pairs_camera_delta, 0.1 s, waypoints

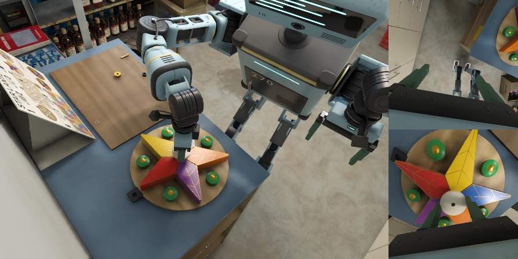R -40 62 829, -9 61 79, 1 -79 61, 56. L 360 47 697, -9 61 79, -80 -52 30, 110. Base. Camera 784, 9 -61 -79

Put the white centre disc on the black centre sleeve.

R: position x=+0 y=+3 z=+4 rotation rx=+0.1 ry=+0.1 rz=+0.4 grip=-10 | L: position x=+0 y=+0 z=+0 | base forward=+0 left=+0 turn_left=+0.0
